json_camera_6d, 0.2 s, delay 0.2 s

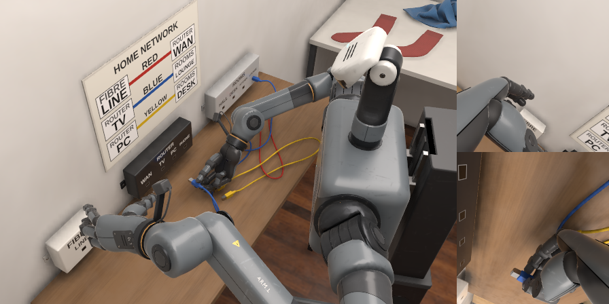R -77 85 1343, -67 53 -51, 6 73 68, 5, tips 17 35 123, 24 57 125, 6 55 124, -14 43 56. L -202 103 899, -12 -26 96, 97 -24 5, 96, tips 17 13 122, 29 -106 123, 6 -107 125, -18 -107 121. Base. Camera 1077, 0 -71 -71
{"right": {"position": [-0.077, 0.085, 1.343], "rotation": [-0.738, -0.430, 0.521, 0.058, 0.728, 0.683], "gripper": 0.005, "thumb": [0.017, 0.035, 0.123], "index": [0.024, 0.057, 0.125], "middle": [0.006, 0.055, 0.124], "ring": [-0.014, 0.043, 0.056]}, "left": {"position": [-0.202, 0.103, 0.899], "rotation": [-0.216, -0.934, -0.285, 0.969, -0.241, 0.055], "gripper": 0.096, "thumb": [0.017, 0.013, 0.122], "index": [0.029, -0.106, 0.123], "middle": [0.006, -0.107, 0.125], "ring": [-0.018, -0.107, 0.121]}, "base": [0.000, 0.000, 0.000]}

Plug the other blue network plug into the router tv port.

{"right": {"position": [-0.104, 0.073, 1.357], "rotation": [-0.754, -0.422, 0.504, 0.085, 0.697, 0.712], "gripper": 0.000, "thumb": [0.020, 0.052, 0.117], "index": [0.023, 0.046, 0.121], "middle": [0.006, 0.049, 0.121], "ring": [-0.013, 0.043, 0.056]}, "left": {"position": [-0.202, 0.103, 0.899], "rotation": [-0.216, -0.934, -0.285, 0.969, -0.241, 0.054], "gripper": 0.096, "thumb": [0.017, 0.013, 0.122], "index": [0.029, -0.106, 0.123], "middle": [0.006, -0.107, 0.125], "ring": [-0.018, -0.107, 0.121]}, "base": [0.000, 0.000, 0.000]}
